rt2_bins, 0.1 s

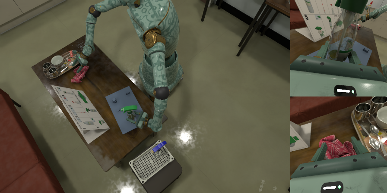R 739 -87 591, 78 24 -57, 29 -96 0, 78. L 431 489 602, 72 -68 -17, -69 -73 0, 56. Base. Camera 436 998 1866, -11 -44 -89, -94 33 -4

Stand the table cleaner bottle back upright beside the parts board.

0 128 128 121 128 128 128 61 128 128 125 128 127 128 147 128 128 128
